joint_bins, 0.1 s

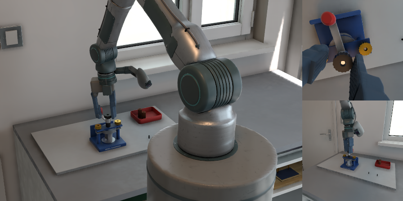R joints -5 53 95 -8 34 -140, 602 28 140, -4 -8 -100, -47 -88 9, 37. Torso joints 370. Base. Camera -915 680 977, 80 -43 -43, -47 -88 1

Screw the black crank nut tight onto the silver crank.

128 129 127 131 131 155 47 128 128 128 128
